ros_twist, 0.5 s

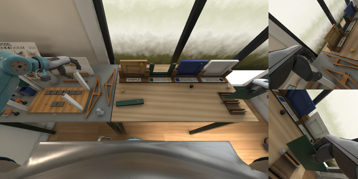R 418 -732 151, 0 -25 -97, 100 0 0, 1, tips 15 39 125, 23 56 125, 7 54 126. L 482 340 262, 19 -8 -98, -90 37 -21, 48, tips 15 -15 124, 24 -79 125, 6 -78 125. Base. Head 0 56. Camera 114 0 632, 56 0 -83, 0 -100 0

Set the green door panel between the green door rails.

right_twist: {linear: {x: 0.105, y: 0.195, z: 0.049}, angular: {x: -0.01, y: 0.00, z: 0.00}}
right_gripper: {position: 0.000}
right_thumb: {thumb_x: 0.000, thumb_y: 0.000, thumb_z: 0.000}
right_index: {index_x: 0.000, index_y: 0.000, index_z: 0.000}
right_middle: {middle_x: 0.000, middle_y: 0.000, middle_z: 0.000}
left_twist: {linear: {x: 0.000, y: 0.000, z: 0.000}, angular: {x: 0.00, y: 0.00, z: 0.00}}
left_gripper: {position: 0.048}
left_thumb: {thumb_x: 0.000, thumb_y: 0.000, thumb_z: 0.000}
left_index: {index_x: 0.000, index_y: 0.000, index_z: 0.000}
left_middle: {middle_x: 0.000, middle_y: 0.000, middle_z: 0.000}
cmd_vel: {linear: {x: 0.000, y: 0.000}, angular: {z: 0.000}}
head: {pan: 0.00, tilt: 0.00}
